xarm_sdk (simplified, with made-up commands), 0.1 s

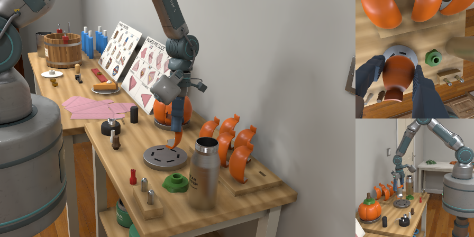R 518 69 140, -8 -14 -99, -44 -89 16, 66. Base. Camera 129 -902 622, 34 85 -40, 93 -35 5
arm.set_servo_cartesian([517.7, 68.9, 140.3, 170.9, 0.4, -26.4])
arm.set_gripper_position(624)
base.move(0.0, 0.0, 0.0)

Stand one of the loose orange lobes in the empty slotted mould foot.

arm.set_servo_cartesian([517.6, 68.8, 125.7, 171.1, 0.3, -26.3])
arm.set_gripper_position(533)
base.move(0.0, -0.2, 0.0)
